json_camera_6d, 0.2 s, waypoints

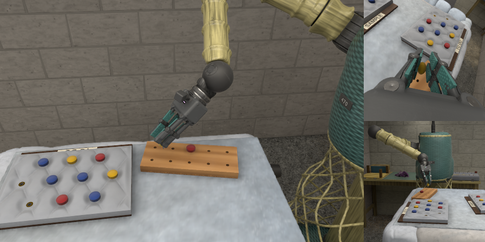R -58 44 846, -68 72 12, -44 -53 72, 19. Camera 681, 0 -80 -60
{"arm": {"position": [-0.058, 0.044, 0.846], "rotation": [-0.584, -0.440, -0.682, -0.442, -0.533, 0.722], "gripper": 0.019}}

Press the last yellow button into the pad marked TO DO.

{"arm": {"position": [-0.150, 0.068, 0.813], "rotation": [-0.580, -0.443, -0.684, -0.443, -0.532, 0.721], "gripper": 0.000}}
